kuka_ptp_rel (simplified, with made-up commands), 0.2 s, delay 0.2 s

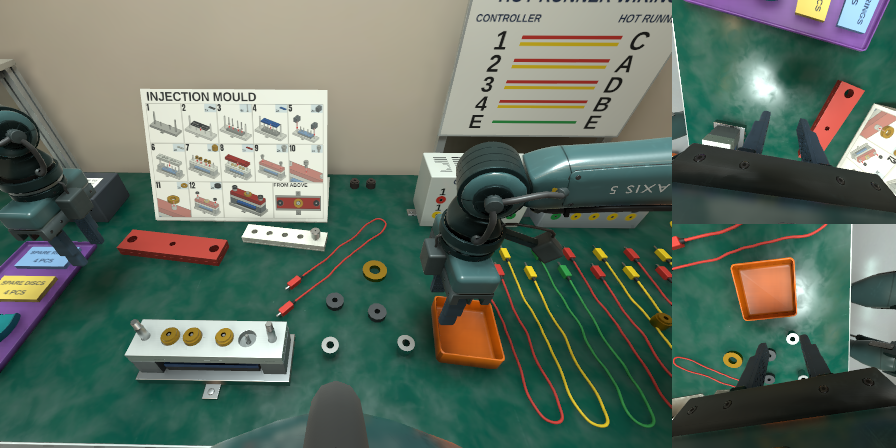R joints 103 44 -110 122 -87 76 -14, 372 -154 135, -1 0 -100, -100 0 1, 44. L joints 105 66 -114 91 -85 81 -68, 468 412 142, 0 1 -100, 100 -1 0, 38. Torso joints 374. Base. Head 0 43. Camera 112 0 527, 73 0 -68, 0 -100 0

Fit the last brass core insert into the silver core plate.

R: PTP_REL {A1 0.71, A2 8.87, A3 -1.87, A4 -1.64, A5 -1.11, A6 0.59, A7 -10.16}
